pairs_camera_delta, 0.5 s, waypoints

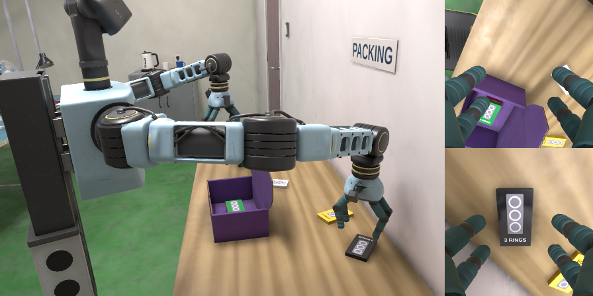R 338 188 845, 5 94 33, -80 -16 58, 65, tips 19 -41 131, 19 41 131, -19 40 131, -19 -40 131. L 1 -65 1194, 7 94 33, 85 -22 47, 65, tips 19 41 131, 19 -41 131, -19 -40 131, -19 41 131. Base. Camera 548, -7 -94 -33

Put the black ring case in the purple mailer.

R: position x=+10 y=+56 z=+19 rotation rx=-0.1 ry=+1.1 rz=-1.0 grip=+1 thumb thumb_x=+0 thumb_y=-1 thumb_z=+0 index index_x=+0 index_y=+0 index_z=+0 middle middle_x=+0 middle_y=+0 middle_z=+0 ring ring_x=+0 ring_y=-1 ring_z=+0 | L: position x=+0 y=+0 z=+0 grip=+1 thumb thumb_x=+0 thumb_y=+0 thumb_z=+0 index index_x=+0 index_y=+0 index_z=+0 middle middle_x=+0 middle_y=-1 middle_z=+0 ring ring_x=+0 ring_y=+0 ring_z=+0 | base forward=+0 left=+0 turn_left=+0.0
